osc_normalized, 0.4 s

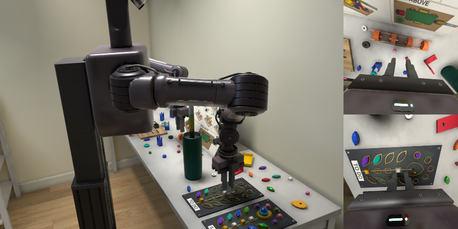R 393 -81 850, 0 0 -100, 96 29 0, 19. L 287 356 914, 0 0 -100, 36 -93 0, 28. Base. Camera 96 -957 1460, 11 94 -33, 99 -13 -5

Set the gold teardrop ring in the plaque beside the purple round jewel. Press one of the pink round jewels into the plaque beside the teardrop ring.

[0.371, -0.177, 0.242, 0.000, -0.001, 0.390, 0.01, -0.025, 0.050, -0.111, -0.002, 0.004, -0.078, 0.49, 0.000, 0.000, 0.000]
